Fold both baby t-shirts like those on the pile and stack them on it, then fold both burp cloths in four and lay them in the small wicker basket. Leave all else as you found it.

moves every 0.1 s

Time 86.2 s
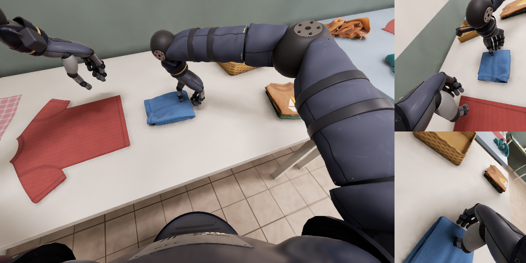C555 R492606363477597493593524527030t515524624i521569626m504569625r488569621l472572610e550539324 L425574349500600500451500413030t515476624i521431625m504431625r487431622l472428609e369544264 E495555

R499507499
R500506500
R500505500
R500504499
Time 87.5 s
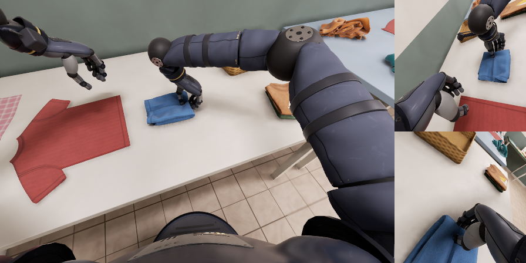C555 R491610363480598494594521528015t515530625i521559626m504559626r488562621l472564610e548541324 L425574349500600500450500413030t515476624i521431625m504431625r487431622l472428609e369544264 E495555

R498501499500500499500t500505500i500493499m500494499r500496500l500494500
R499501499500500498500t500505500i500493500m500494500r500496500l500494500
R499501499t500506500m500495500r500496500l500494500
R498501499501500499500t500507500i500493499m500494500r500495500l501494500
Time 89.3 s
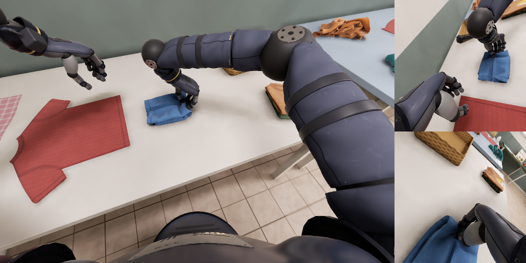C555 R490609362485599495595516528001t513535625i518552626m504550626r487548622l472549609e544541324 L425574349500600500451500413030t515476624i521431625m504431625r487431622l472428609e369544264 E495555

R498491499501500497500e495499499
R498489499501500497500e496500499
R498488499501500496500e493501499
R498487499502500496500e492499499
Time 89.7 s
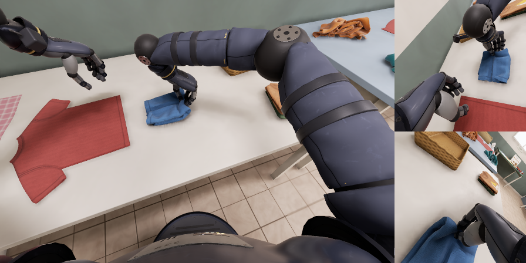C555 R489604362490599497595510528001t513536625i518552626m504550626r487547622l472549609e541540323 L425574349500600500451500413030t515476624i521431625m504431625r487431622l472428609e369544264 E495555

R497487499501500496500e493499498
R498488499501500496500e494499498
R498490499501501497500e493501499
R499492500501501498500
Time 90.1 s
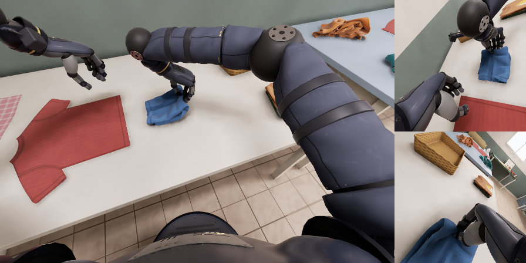C555 R488599362495600499596505528001t513536625i518552626m504550626r488547622l472549609e538540322 L425574349500600500450500413030t515476624i521431625m504431625r487431622l472428609e369544264 E495555

R499494500501500498500
hold
hold
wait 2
R500497500
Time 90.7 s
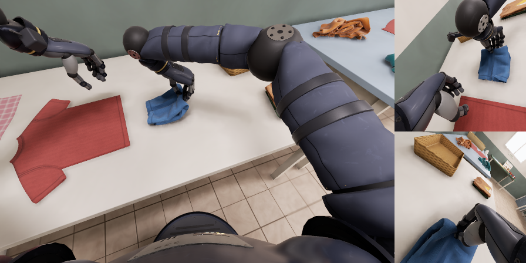C555 R488598362497600499596503528001t513536625i518552626m504550626r488547622l472549609e537540322 L425574349500600500450500413030t515476624i521431625m504431625r487431622l472428609e369544264 E495555

R499494499500500501500
R499492499
R500492500499500501500
R499491500499499501500
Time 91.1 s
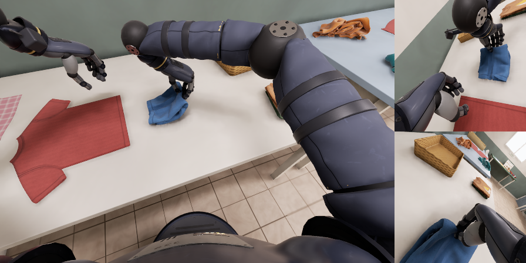C555 R488595361496600499596505528001t513536625i518552626m504550626r488547622l472549609e538538322 L425574349500600500450500413030t515476624i521431625m504431625r487431622l472428609e369544264 E495555

R499490500500499502500
R500489499500499502500
R500488499
R500486500499499501500
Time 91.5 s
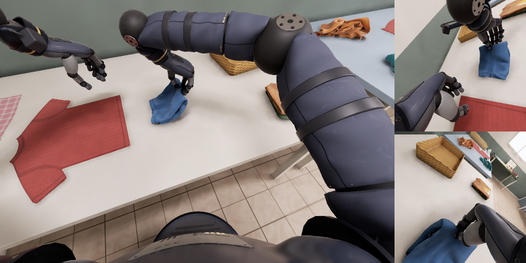C555 R487590361493600498595507529001t513536625i518552626m504550626r488547622l472549609e539535322 L425574349500600500450500413030t515476624i521431625m504431625r487431622l472428609e369544264 E495555

R499486500499498501500
R500486500500498501500
R500484500500498501500
R501483500500498500500
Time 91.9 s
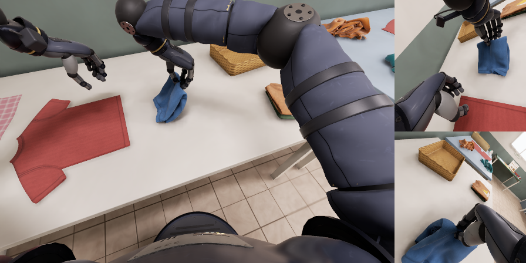C555 R487584361492600497594509532001t513536625i518552626m504550626r488547622l472549609e540532321 L425574349500600500451500413030t515476624i521431625m504431625r487431622l472428609e369544264 E495555

R501483500500497500500
R501481500500497500500
R502480500500496500500
R503479500500495500500
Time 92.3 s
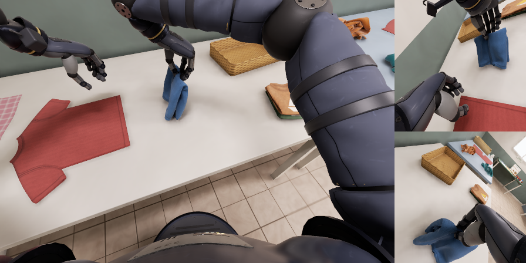C555 R488575361492600497593508537001t513536625i518552626m504550626r488547622l472549609e541527320 L425574349500600500450500413030t515476624i521431625m504431625r487431622l472428609e369544264 E495555

R503480500500495499500
R504481500500494499500
R505482500500493499500
R508484501501492499500e511485496
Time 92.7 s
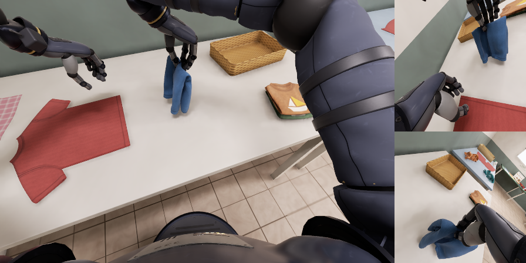C555 R490567361494600496589507545001t514536625i518552626m504550626r488547622l472549609e543522319 L425574349500600500450500413030t515476624i521431625m504431625r487431622l472428609e369544264 E495555

R511487501501492499500e515481494
R517487501501491499500e520479494
R522487502501490499500e526479493
R528489503500489499500e531477490
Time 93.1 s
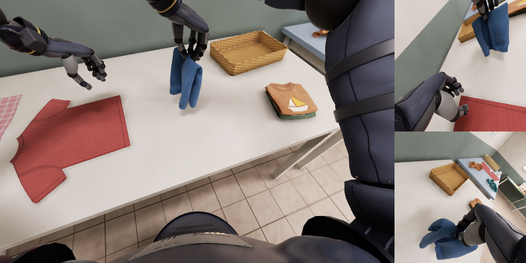C555 R497561362496600497582505558001t514536625i518552626m504550626r488547622l472549609e552513316 L425574349500600500450500413030t515476624i521431625m504431625r487431622l472428609e369544264 E495555

R532490504500488499500e535481490
R535490504501487499500e539488492
R536491505501487499500
R536491505501487499500
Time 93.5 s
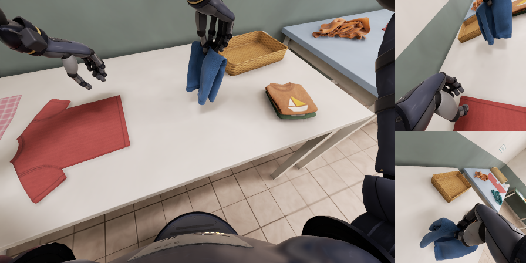C555 R512557364498600498569503572000t515536625i518553626m504550626r488547622l472549609e569507312 L425574349500600500450500413030t515476624i521431625m504431625r487431622l472428609e369544264 E495555

R536493504501487499500
R534494504502488499500
R531495504502488499500
R528496503502489498500
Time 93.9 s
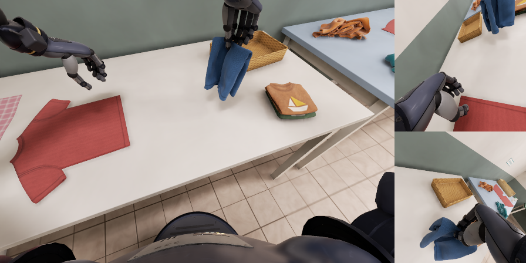C555 R527554366500600500554500584000t515536625i518553626m504550626r488547622l472549609e586508308 L425574349500600500450500413030t515476624i521431625m504431625r487431622l472428609e369544264 E495555

R526496503502490499500
R525497503501490499500
R525497503502490499500m500495497
R523497502502491499500
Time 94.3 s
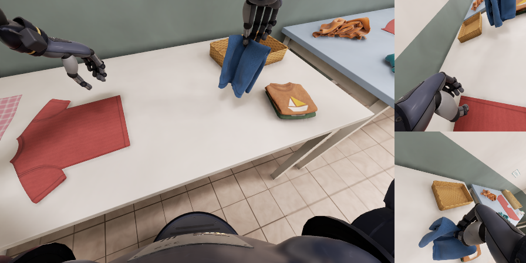C555 R538553368501600503540497592000t516536625i518553626m504550625r488547622l472549609e598511303 L425574349500600500450500413030t515476624i521431625m504431625r487431622l472428609e369544264 E495555

R522497502502491499500
R521498503502491500500
R520499503502492500500
R519499502502493499500
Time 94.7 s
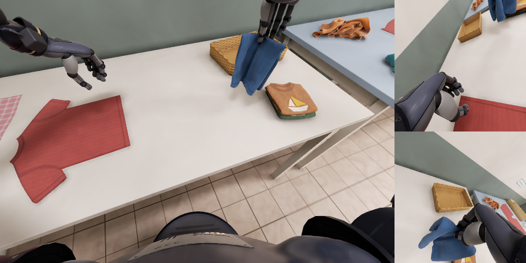C555 R548552369501600506527494596000t516537625i518553626m504550625r488547622l472549609e608515298 L425574349500600500450500413030t515476624i521431625m504431625r487431622l472428609e369544264 E495555

R517499501501493499500
R515499501501494500500
R514499502502494500500
R514499502502494500500
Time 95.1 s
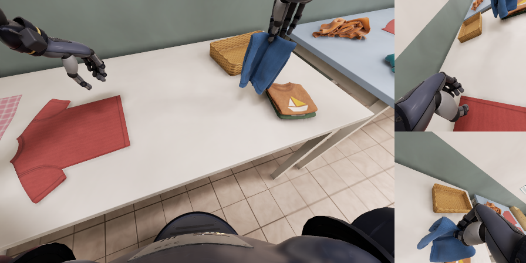C555 R555552370502600508517491598000t516537625i518554626m504550625r488547622l472549609e614519294 L425574349500600500450500413030t515476624i521431625m504431625r487431622l472428609e369544264 E495555

R513499501501495500500
R510500501501496500500t501523491
R508500501501497500500
R505499500
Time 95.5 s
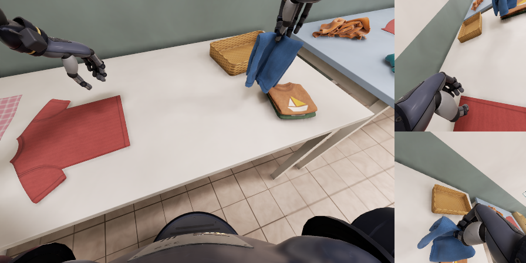C555 R560552371501599510511490599000t517537625i518554626m504549625r488547622l472549609e618522291 L425574349500600500450500413030t515476624i521431625m504431625r487431622l472428609e369544264 E495555

R502499500
hold
hold
hold
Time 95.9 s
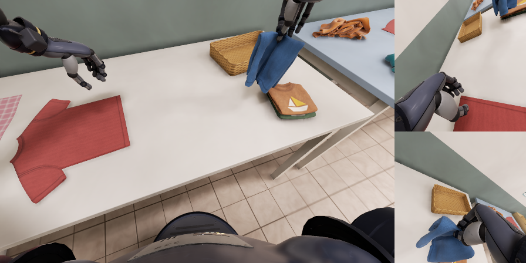C555 R560552371501599510510490599000t517537625i518554626m504549625r488547622l472549609e619522290 L425574349500600500450500413030t515476624i521431625m504431625r487431622l472428609e369544264 E495555

hold
hold
hold
hold
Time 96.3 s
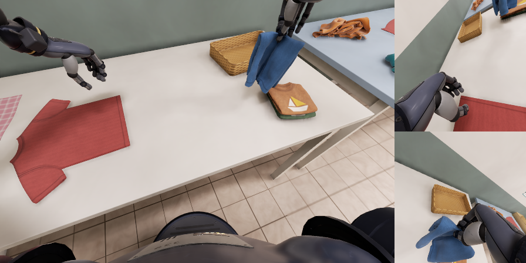C555 R560552371501599510510490599000t517537625i518554626m504549625r488547622l472549609e619522290 L425574349500600500450500413030t515476624i521431625m504431625r487431622l472428609e369544264 E495555

hold
hold
hold
hold
R500500500500499500500
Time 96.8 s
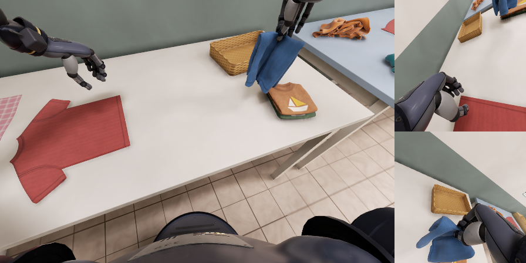C555 R560552371501599510510490599000t517537625i518554626m504549625r488547622l472549609e619522290 L425574349500600500450500413030t515476624i521431625m504431625r487431622l472428609e369544264 E495555

R502500504
R505500508501498500500
R507500510
R508500511502497500500
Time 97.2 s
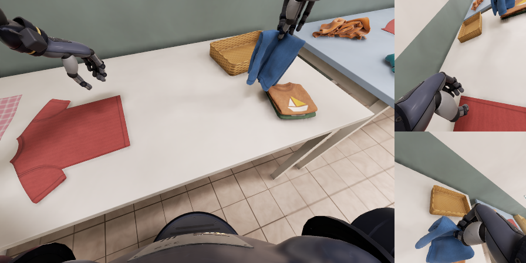C555 R562552374501599511508489599000t517537625i518554626m504549625r488547622l472549609e619523290 L425574349500600500450500413030t515476624i521431625m504431625r487431622l472428609e369544264 E495555

R509501513502496499500
R510501514502496499500
R512501515503496500500
R513502515503495500500
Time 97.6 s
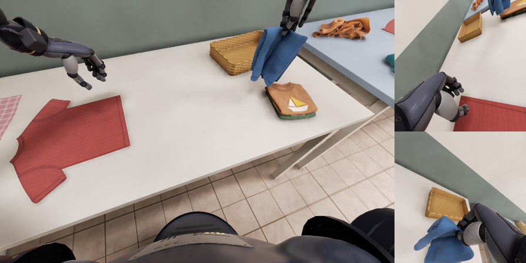C555 R567552381501599515501485599000t517537625i518554626m504549625r488547622l472549609e620525290 L425574349500600500450500413030t515476624i521431625m504431625r487431622l472428609e369544264 E495555

R515503515503494500500
R516503515504494500500
R517504514504494500500
R518505513504493500500
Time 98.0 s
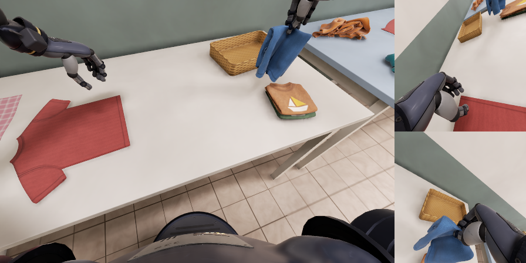C555 R574554388499598520491480598000t517537625i518554626m504549625r488547622l472549609e622528290 L425574349500600500451500413030t515476624i521431625m504431625r487431622l472428609e369544264 E495555

R520506512505492500500
R521506512506491500500
R523509510506491499500
R524513508507490498500
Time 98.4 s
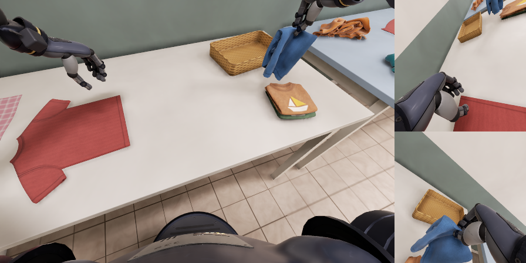C555 R584558393497596528477472593000t518538625i518554626m504549625r488547622l472549609e625534287 L425574349500600500451500413030t515476624i521431625m504431625r487431622l472428609e369544264 E495555

R520515505507491498500
R516514500506494498500
R509512491505496499500e510506484
R504510482503497500500
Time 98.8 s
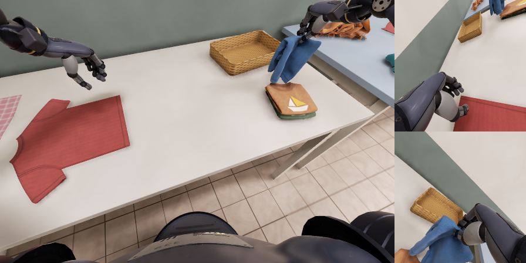C555 R590564391496593536468465588000t518538625i518554627m504549625r488547622l472549609e629538281 L425574349500600500451500413030t515476624i521431625m504431625r487431622l472428609e369544264 E495555

R502508478502499500500
R502507479502500500500
R502507481502499500500
R501506483502499500500
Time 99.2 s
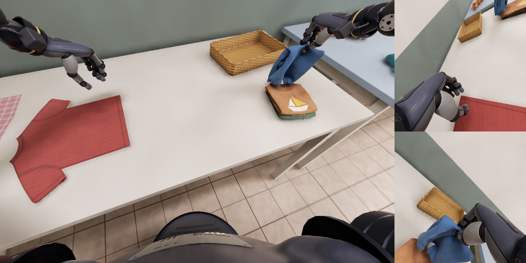C555 R591567383496592539467462587000t518538625i518554627m504549625r488547622l472549609e634542272 L425574349500600500450500413030t515476624i521431625m504431625r487431622l472428609e369544264 E495555

R501504485
R501504487501500501500
R501503489
R501503491
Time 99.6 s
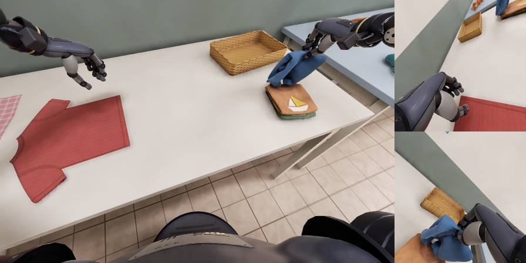C555 R591568377495591540468460586000t518538625i518554627m504549625r488547622l472549609e636545267 L425574349500600500450500413030t515476624i521431625m504431625r487431622l472428609e369544264 E495555

hold
hold
R500500500
hold
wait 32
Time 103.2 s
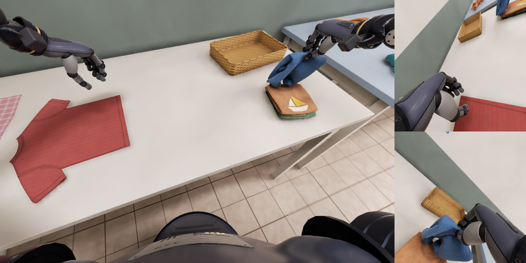C555 R591569377495591540468461586000t518538625i518554627m504549625r488547622l472549609e637545266 L425574349500600500450500413030t515476624i521431625m504431625r487431622l472428609e369544264 E495555

R500500497501500500500
R501501494
R501503492
R501503491501501500500
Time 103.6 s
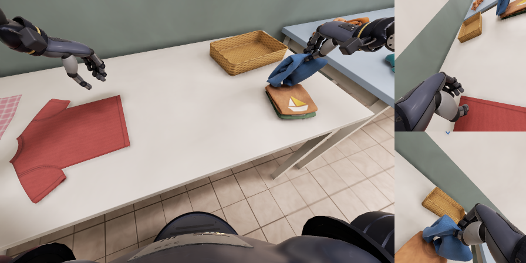C555 R591569375495591541468460586000t518538625i517554627m504549625r488547622l472549609e637546263 L425574349500600500450500413030t515476624i521431625m504431625r487431622l472428609e369544264 E495555

R501504489
R501505488501500501500
R501506487502500501500
R501506486502501500500
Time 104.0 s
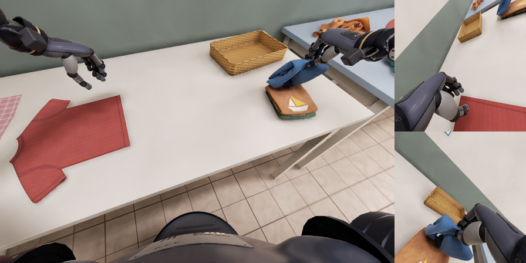C555 R592571369495590543469458585000t518538625i517554627m504549625r488547622l472549609e639548258 L425574349500600500450500413030t515476624i521431625m504431625r487431622l472428609e369544264 E495555

R502507486501501501500
R502509486501501501500
R501511485501502501500
R501512485502502501500
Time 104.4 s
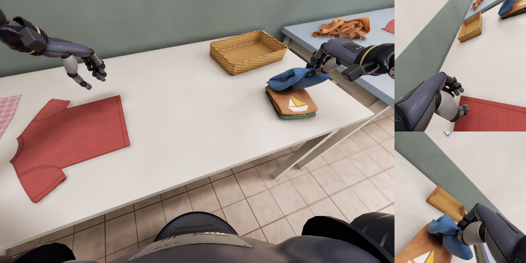C555 R593575363495589545472456585000t518538625i517555627m504549625r488547622l472549609e640551250 L425574349500600500450500413030t515476624i521431625m504431625r487431622l472428609e369544264 E495555

R502512485502502501500
R502513486502501501500
R501514487502501501500
R501515487503502501500
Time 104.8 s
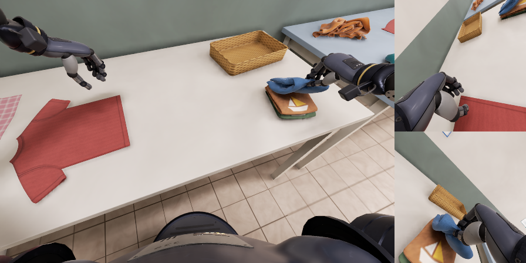C555 R593581357495587548474452584000t518538625i517555627m504549625r488547622l472549609e640554243 L425574349500600500450500413030t515476624i521431625m504431625r487431622l472428609e369544264 E495555

R501516488503502502500e499510483
R501516489502501502500
R501515491502501501500
R501516491502502501500
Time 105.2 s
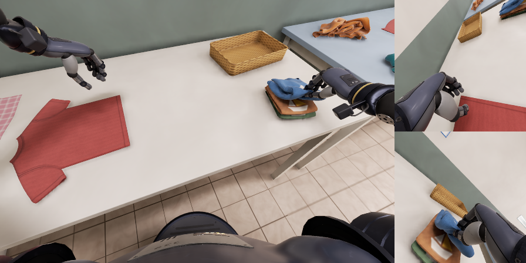C555 R594588352494585552477448583000t518538625i518555627m504549625r488547622l472549609e639557236 L425574349500600500450500413030t515476624i521431625m504431625r487431622l472428609e369544264 E495555

R501515492
R501514493501501501500
R501513494502501501500
R500511495502501501500
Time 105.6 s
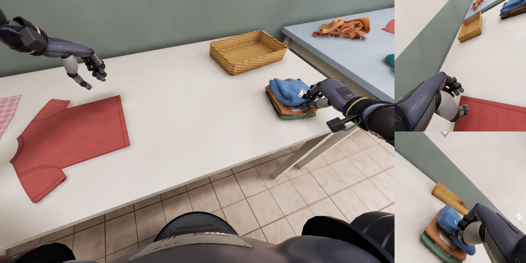C555 R594594349494584554480446582000t518538625i518555627m504549625r488547622l472549609e639560232 L425574349500600500450500413030t515476624i521431625m504431625r487431622l472428609e369544264 E495555

R500510496502501501500
R501510497502501501500
R501509497
R501507497501501500500
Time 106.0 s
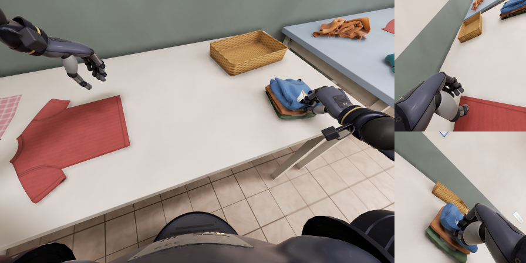C555 R594599348494582556482443580000t518538625i518555627m504549625r488547622l472549609e638564230 L425574349500600500450500413030t515476624i521431625m504431625r487431622l472428609e369544264 E495555

hold
R500502500
hold
hold
hold
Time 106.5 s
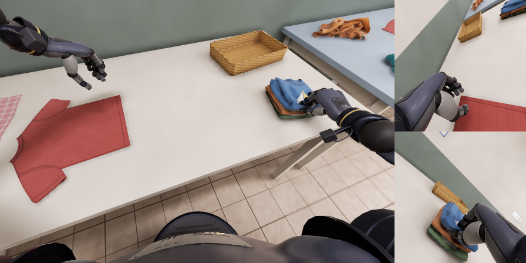C555 R594599348494582557482443580000t518538625i518555627m504549625r488547622l472549609e638565229 L425574349500600500450500413030t515476624i521431625m504431625r487431622l472428609e369544264 E495555

R499501499
R497501499500501501500
R496501499
R496500499499501501500
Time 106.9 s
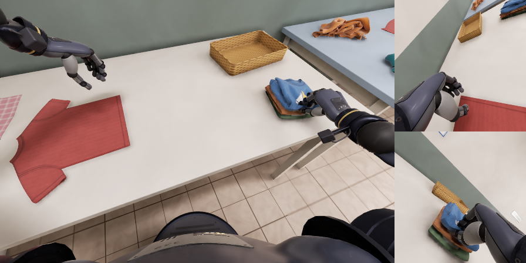C555 R593600347494582557484443580000t518538625i517555627m504549625r488547622l472549609e637566229 L425574349500600500451500413030t515476624i521431625m504431625r487431622l472428609e369544264 E495555

hold
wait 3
Rt500519492i502484494m501498498r500502500l500501501
Rt498506497i503495498m500506500r500508500l498508501
R500500499t497492499i503509499m500514501r499520502l499517501
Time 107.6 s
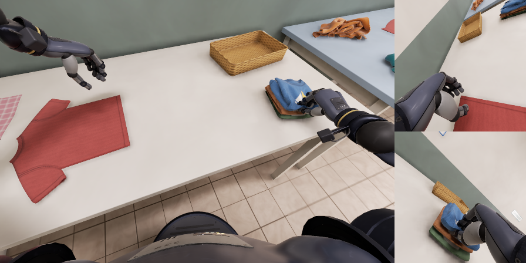C555 R593599347494582557484443581000t518538624i519556627m504551625r488550621l472552610e637566230 L425574349500600500450500413030t515476624i521431625m504431625r487431622l472428609e369544264 E495555

R500499499499500500500t497487500i502513499m500512500r500514500l500518500
Rt498486500i501514498m500513500
R500499500499501500500t499492500i500508499m500508500r501506499l501506499
R500499499t500498500i500502500r500505500l501503499
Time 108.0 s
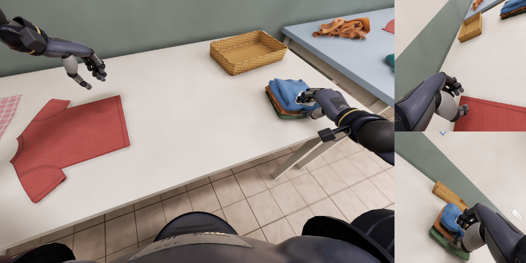C555 R593599347494583556485444582028t515525624i521569625m504567625r488565622l472569609e638565230 L425574349500600500450500413030t515476624i521431625m504431625r487431622l472428609e369544264 E495555

R500499499
R500499499499500500500
hold
R500499500499500501500
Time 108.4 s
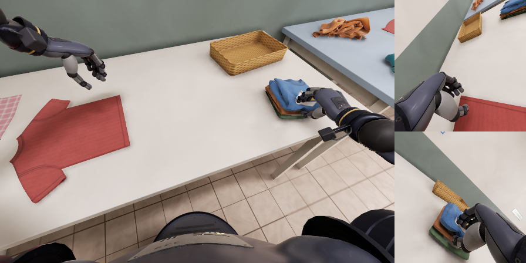C555 R593599346494583555485445582029t515525624i521569625m504569625r487569622l472571609e638565230 L425574349500600500450500413030t515476624i521431625m504431625r487431622l472428609e369544264 E495555

hold
hold
R500500499
hold
hold
